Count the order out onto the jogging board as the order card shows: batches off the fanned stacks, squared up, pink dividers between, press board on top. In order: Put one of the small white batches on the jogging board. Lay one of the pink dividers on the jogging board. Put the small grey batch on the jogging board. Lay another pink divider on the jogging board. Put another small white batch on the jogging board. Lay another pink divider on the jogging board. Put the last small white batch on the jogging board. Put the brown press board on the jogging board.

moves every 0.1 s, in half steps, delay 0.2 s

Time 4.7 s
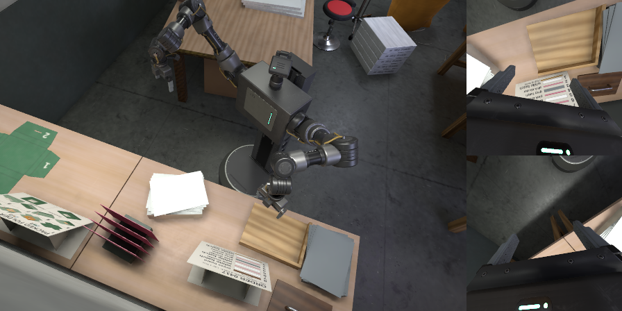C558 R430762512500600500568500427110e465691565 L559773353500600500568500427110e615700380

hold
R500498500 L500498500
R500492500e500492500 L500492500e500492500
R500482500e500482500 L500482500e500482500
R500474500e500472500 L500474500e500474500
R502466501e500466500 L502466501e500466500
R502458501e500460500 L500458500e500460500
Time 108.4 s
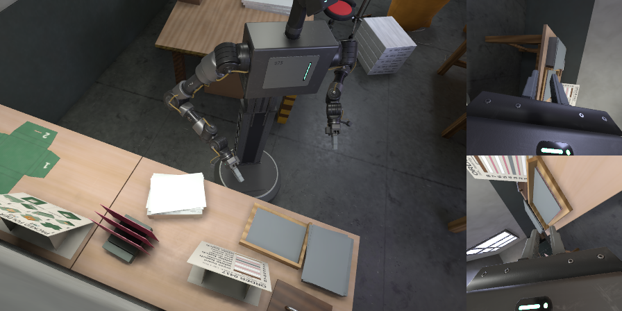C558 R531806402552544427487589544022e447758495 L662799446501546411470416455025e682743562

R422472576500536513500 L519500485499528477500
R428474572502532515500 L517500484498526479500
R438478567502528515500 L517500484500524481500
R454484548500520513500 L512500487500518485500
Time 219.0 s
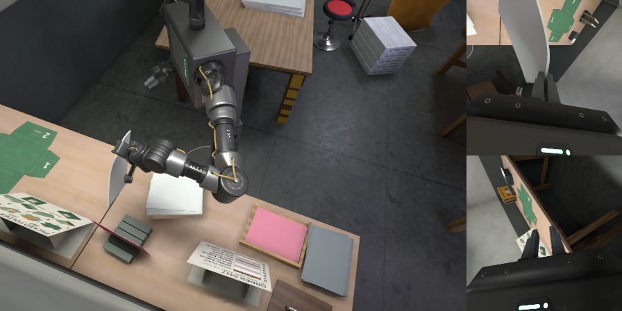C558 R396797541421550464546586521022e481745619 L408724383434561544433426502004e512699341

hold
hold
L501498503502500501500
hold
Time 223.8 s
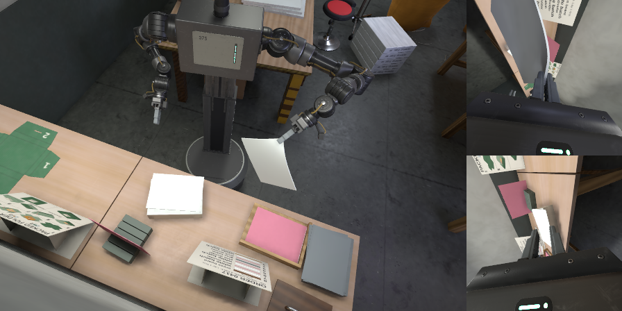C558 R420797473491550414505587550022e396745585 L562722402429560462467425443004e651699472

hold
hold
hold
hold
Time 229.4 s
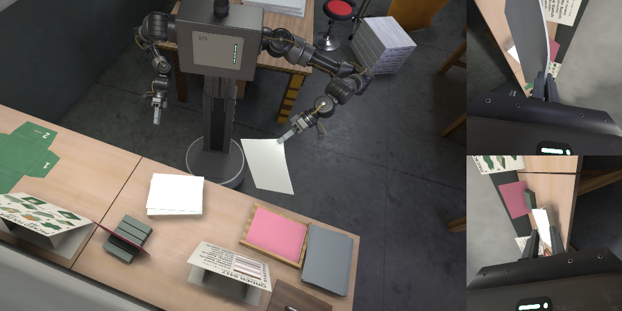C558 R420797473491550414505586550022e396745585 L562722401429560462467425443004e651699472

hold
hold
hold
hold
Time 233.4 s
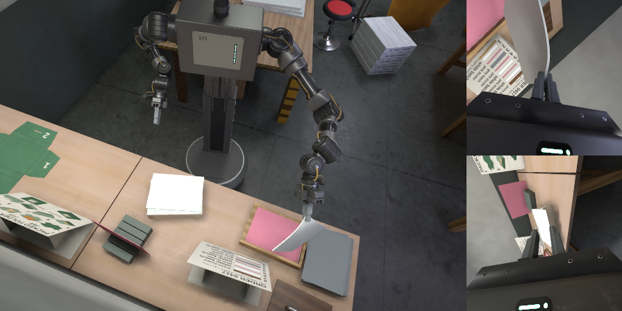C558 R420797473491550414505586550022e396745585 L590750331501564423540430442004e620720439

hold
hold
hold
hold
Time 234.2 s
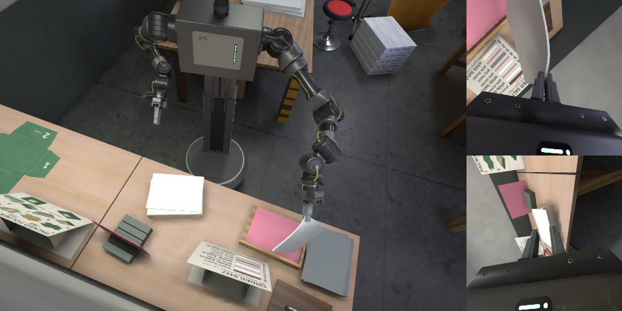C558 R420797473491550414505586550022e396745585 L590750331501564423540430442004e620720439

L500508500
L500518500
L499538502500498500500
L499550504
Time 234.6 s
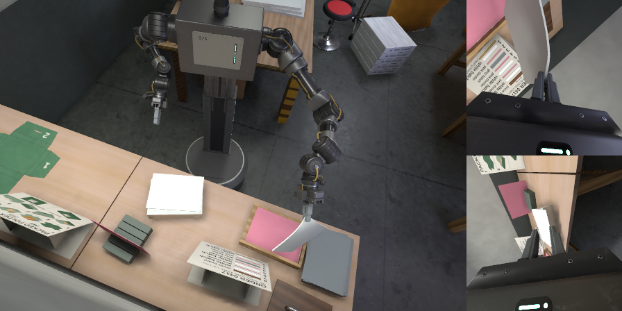C558 R420797473491550414505586550022e396745585 L590752331501564423540430442004e620721439

L491558514
L484552524
L472546542
L465540552
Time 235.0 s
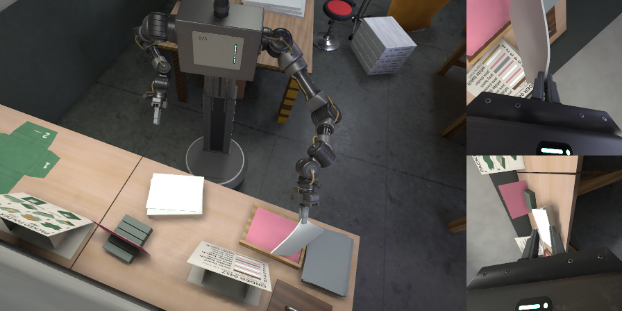C558 R420797473491550414505586550022e396745585 L588763334502564424541430442004e620726442

L459540558e514524529
L459542557500500500500
L459548557
L459552558499500497500
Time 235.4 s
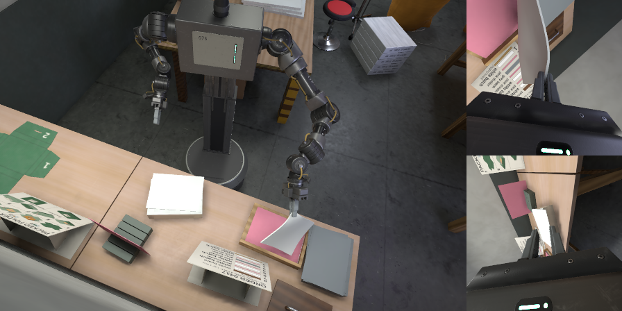C558 R420797473491550414505587550022e396745585 L581770344502564423540429442004e622731448

L459554558
L459556558497502497500
L460562555495502496500
L463566551495502494500
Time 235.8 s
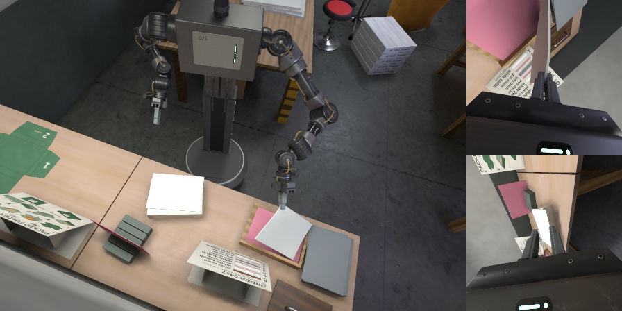C558 R420797473491550414505586550022e396745585 L573781356503564423539428442004e623738454

L466570548494504492500
L469576547495504490500
L472576542493504489500
L474572536493504489500
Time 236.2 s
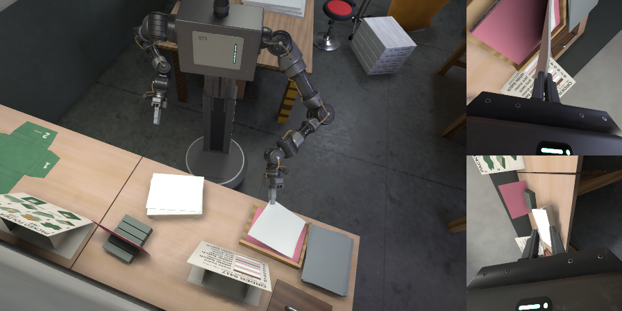C558 R420797473491550414505586550022e396745585 L566796366504561421534425443004e621743458

L480570530491504487500e466526496
L482570524491502487500e460530494
L485568521491502487500e455532497
L486568519493502489500e453536502
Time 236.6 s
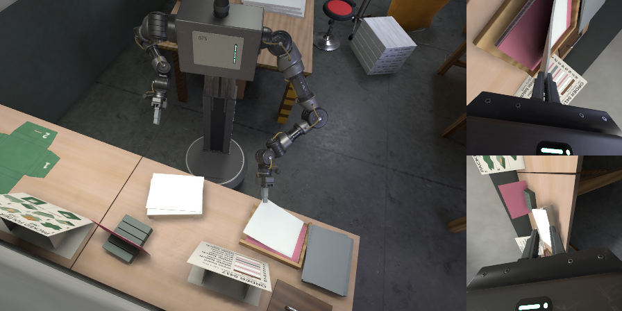C558 R420797473491550414505586550022e396745585 L561813373507557418525419447004e615749458

L490564514491502489500
L493558510491502489500
L496552505491502489500
L499546502493502489500
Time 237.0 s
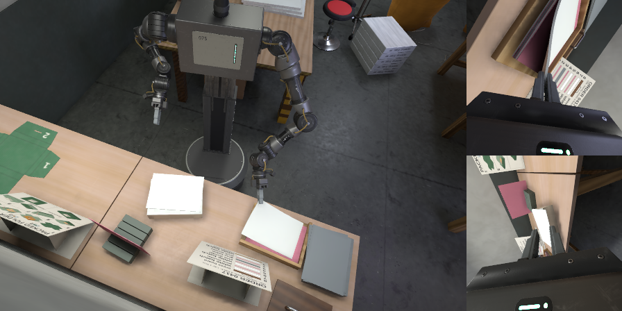C558 R420797473491550414505586550022e396745585 L559824375510552415519415450004e605756459

L503538499492500491500
L503530497494500494500
L503520497495500496500
L504510495497500497500
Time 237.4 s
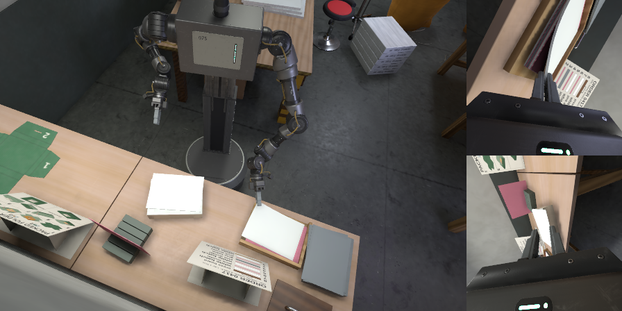C558 R420797473491550414505586550022e396745585 L559832375512547412514412455004e597761460

hold
hold
hold
hold
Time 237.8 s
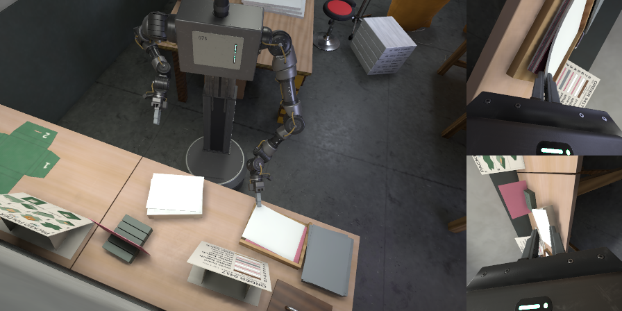C558 R420797473491550414505586550022e396745585 L560833375513546412513411456004e596762461

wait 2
L502500494
L503498490500498500500
L504498487500496500500
L505498483500494500500
L505498483
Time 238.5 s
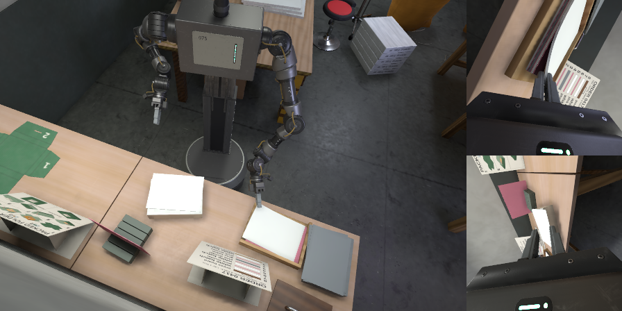C558 R420797473491550414505586550022e396745585 L560833373514546412514411456004e595762460

L505498483498496499500
L507498485498496499500
L504498489500496500500
L502500492
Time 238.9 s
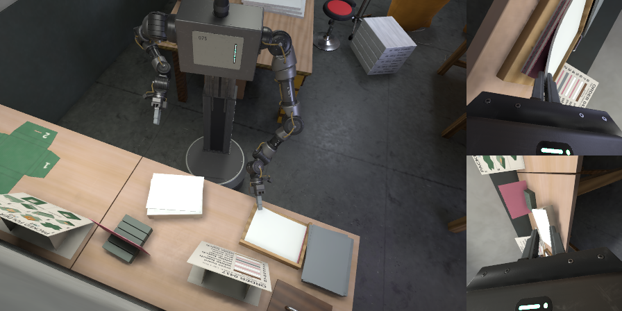C558 R420797473491550414505586550022e396745585 L561833370516546413515411457004e593762459

hold
L501500498498500499500
L501500498
hold
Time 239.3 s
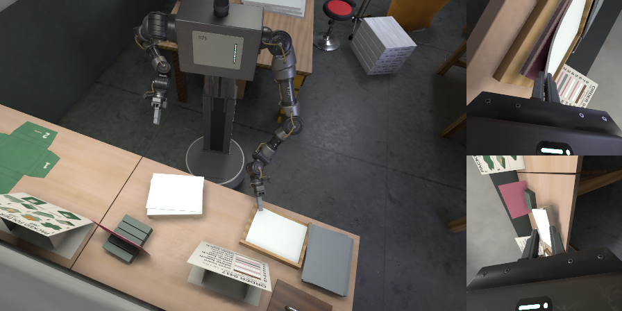C558 R420797473491550414505587550022e396745585 L561832370518546413516411456004e593762459

hold
L501500498500500500514
hold
hold
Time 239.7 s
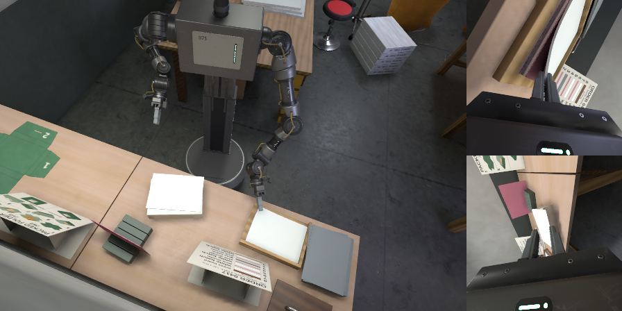C558 R420797473491550414505587550022e396745585 L561833370518546413516411456004e593762459

hold
L499500504
L497500510
L495498522
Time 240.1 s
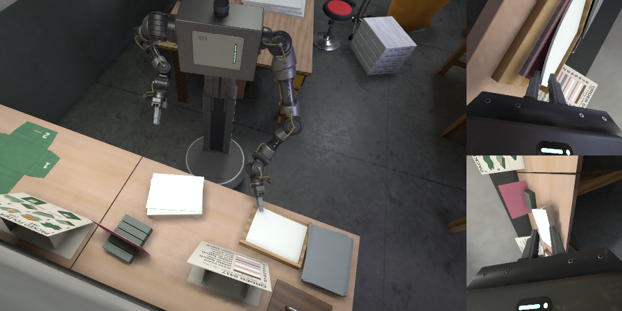C558 R420797473491550414505586550022e396745585 L561833369518546413516411456018e593762458

L493494536
L491484541e521496506
L492466539
L492444533
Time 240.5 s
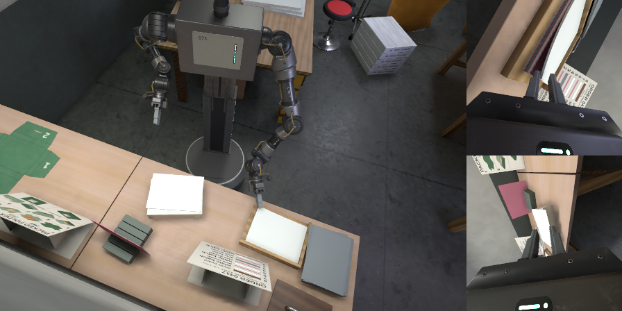C558 R420797473491550414505586550022e396745585 L560831376518546413516411456018e595762460

L495426530
L495426522
L498442514
L498466508
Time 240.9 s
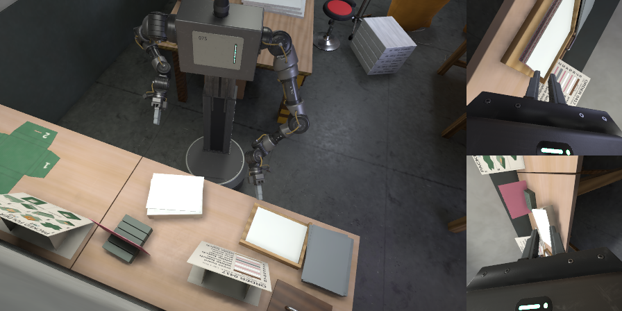C558 R420797473491550414505587550022e396745585 L559818382517546413516412456018e602758459

hold
hold
hold
R498502487501496503520 L500496492503496499504
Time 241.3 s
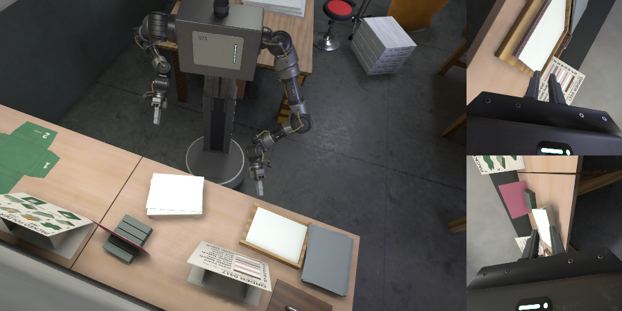C558 R420797473491550414505586550022e396745585 L559814383518546413516411456018e603757459

R496506472503490503500 L501492482507494498500e495490482
R491508447505482506500 L503484463513486498500
R486510424506476508500 L505480449520482498500
R476508407509470513500 L505478443527480500500
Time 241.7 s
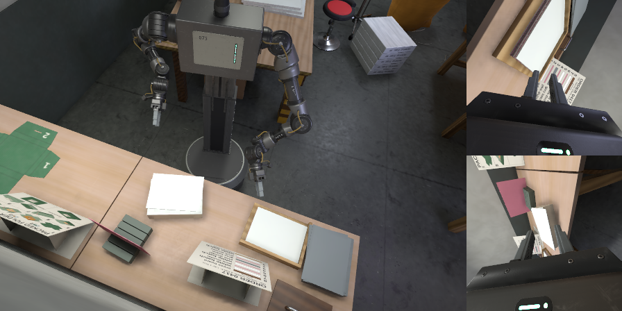C558 R419798468496551414500586551042e391747580 L559812379522549416517413453022e602756456

R470502401510466516500 L510480449530482505500
R466492400509466518500 L514488469528490511500
R463486403511468518500 L519498493524500516500
R461482408511470520500 L521506521521512521500
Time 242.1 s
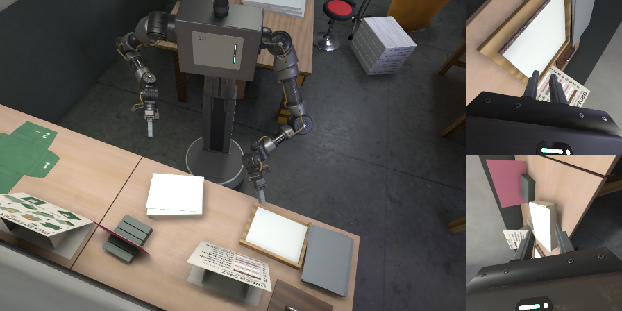C558 R414799448509556418480582554042e370747557 L560809369530565430525424440022e600757456

R459478410508472521500 L522510543516522524500
R458478412507472523500 L520514565508528521500
R460476414509472526500 L520512577502530520500
R462476419511474526500 L516510591501532517500
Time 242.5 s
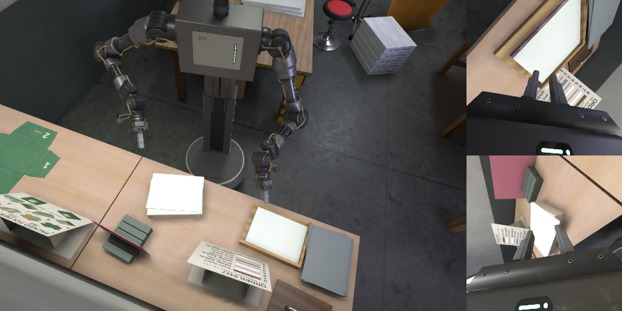C558 R404794427516564425454572552042e356739533 L565811379508576436526436428022e601768477

R469480425511474524500 L511508600500534515500
R478484437512476523500 L507504605496534511500
R484486449512478521500 L504500608495534509500
R489490467510484514500 L502492609492530504500
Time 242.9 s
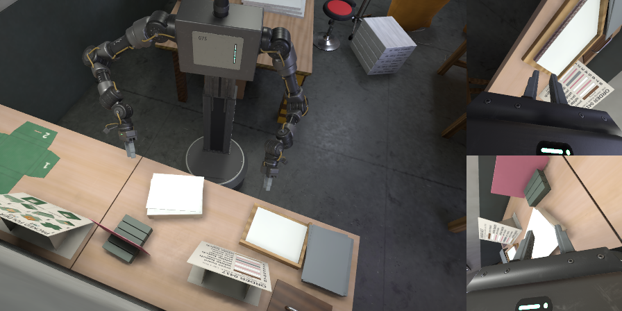C558 R399791414517571431437561548042e352734515 L567812397489576436516437424022e610769499

R493494481508490509500 L499486611489526501500
R496498492 L495480611484522499500
R499498497501498503500 L494474607480520496500
L493468605479514494500e492468634
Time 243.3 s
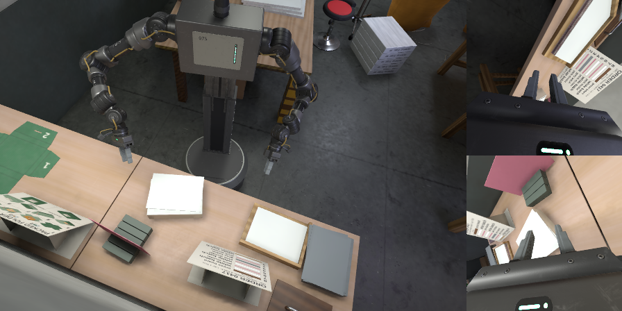C558 R397789408516576437429553545042e353733507 L567810419476571434503432426022e622761520

L496464601478506491500
L499462598474498490500
L502462595473492487500
L506464590475484486500
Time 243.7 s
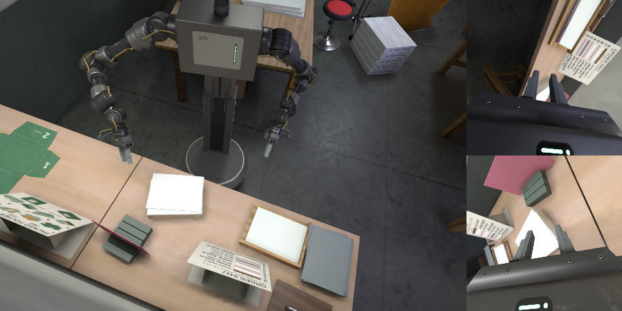C558 R397789408516576437428553545042e353733507 L566803440474562425495422438022e617754548

L509470580479480487500
L509480557486482491500
L510490535491486495500
R503500499 L507498513
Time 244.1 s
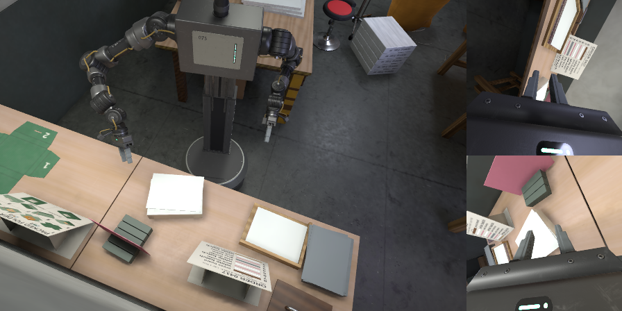C558 R397789409516576437428553545042e353733507 L568797456487552415494414449022e599746573

L503502503498496499500
hold
hold
hold
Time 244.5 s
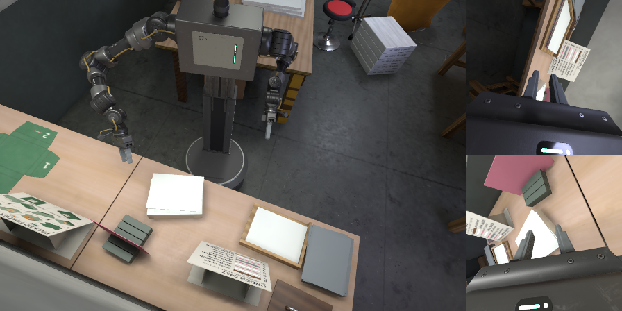C558 R397789408516576437428553545042e353733507 L569796457491550414495413450022e595745575

hold
B500500501
B500500508
B500500521
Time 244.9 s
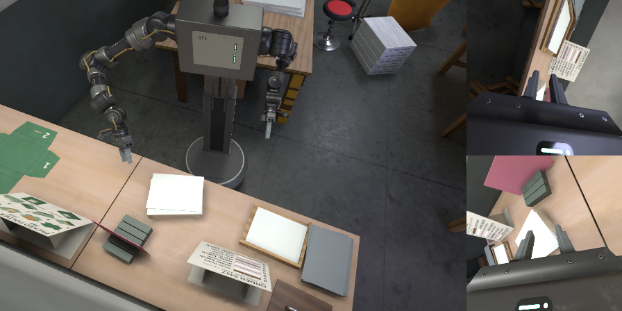C558 R397789408516576437428553545042e353733507 L568796458491550414495413450022e595745575

R503500499 B500500538
L502500501 B500500552
B500500564
R503500499 L504500501 B500500571
